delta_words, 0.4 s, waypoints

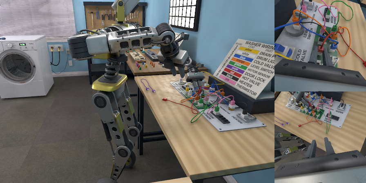R 175 240 772, 39 81 44, 75 0 -66, 28. L 394 460 1125, 14 67 -73, -98 0 -18, 17. Base. Camera 515, 0 39 92, 100 0 0

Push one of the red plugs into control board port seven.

R right 0 L right 1 down 15 near 3 tipaway 1 close 17 B500500500
